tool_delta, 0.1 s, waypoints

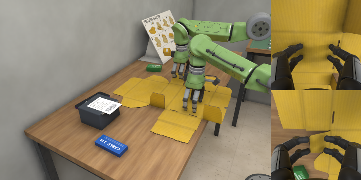R 215 477 992, 5 100 8, -50 9 -86, 34, tips 19 -22 128, 18 28 131, -18 28 131, -18 -24 129. L 222 495 750, -1 100 1, -51 0 -86, 69, tips 18 43 146, 18 -43 145, -18 -45 145, -18 43 145. Base. Camera 512, -2 48 87, 100 5 0

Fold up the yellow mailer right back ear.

R499497507496500500504t500496502i500500500m500500500r500495501 L502502515500502500509t500501500i500492502m500502501r500500500 B500500500
